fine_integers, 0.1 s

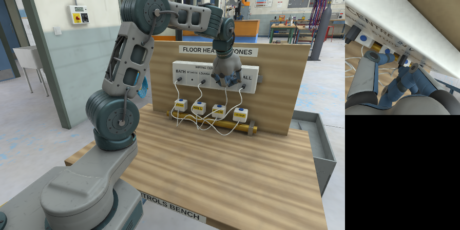R 695 -240 242, 47 -15 -87, -30 -95 0, 20, tips 0 -40 158, -23 0 96, 0 -1 146, 16 0 127. Base. Camera -157 -320 516, 83 34 -45, 37 -93 -3
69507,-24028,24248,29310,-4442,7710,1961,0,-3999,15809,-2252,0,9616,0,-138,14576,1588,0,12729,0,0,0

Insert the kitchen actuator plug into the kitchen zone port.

69211,-23633,24571,29357,-4344,7702,427,0,-4044,15781,-2354,0,9788,0,-1231,13679,1782,0,12525,7,0,-1
